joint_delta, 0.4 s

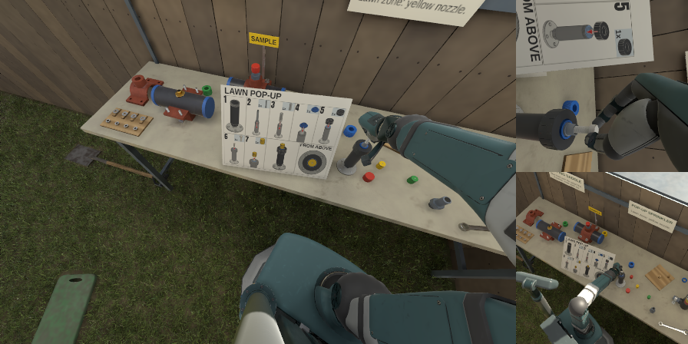R joints -14 -6 132 5 -46, 515 104 194, 43 -33 -84, 65 76 4, 2, tips 16 34 124, 17 57 125, 7 44 63. Torso joints 545. Base. Camera -5 207 658, 41 25 -88, 53 -85 0

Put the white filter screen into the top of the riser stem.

R500518516466500498t501509498i501491497m500500500 B500500500
